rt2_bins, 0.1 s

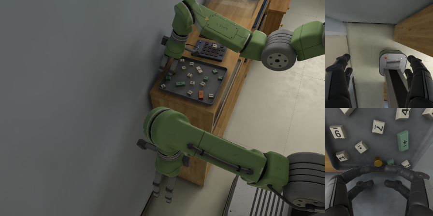R 619 -146 29, 28 18 -94, -17 98 13, 23, tips 18 -20 130, 18 19 130, -18 19 131, -18 -19 131. L 419 242 63, 0 0 -100, 0 -100 0, 126, tips 18 74 147, 18 -74 147, -18 -74 147, -18 74 147. Base. Camera 284 452 749, 31 -48 -82, -90 -43 -9

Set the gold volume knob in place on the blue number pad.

0 127 128 122 130 129 130 209 128 128 128 128 128 128 128 128 128 128 128 128 128 128 128 128 128 128 0 128 128 128 128 128 128 128 128 128 128 128 128 128 128 128
